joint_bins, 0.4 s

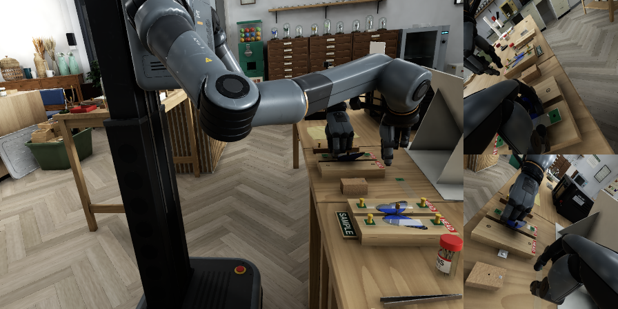R joints 32 45 -35 96 76 -65 -36, 584 -149 97, 1 0 -100, 33 94 0, 7, tips 17 29 123, 25 63 125, 6 44 74, -13 40 67. L joints 18 21 -33 101 52 -75 -38, 489 30 33, -4 1 -100, -19 98 1, 7, tips 16 -28 108, 25 -60 109, 6 -44 66, -13 -42 59. Torso joints 664. Base. Camera 323 -887 395, -16 92 -35, 99 13 -8

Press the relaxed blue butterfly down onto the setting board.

128 128 128 128 128 128 128 20 128 128 128 128 128 128 128 128 128 128 128 128 129 127 128 124 130 129 126 0 128 127 128 128 128 129 128 128 128 128 128 127 128 128 128 128
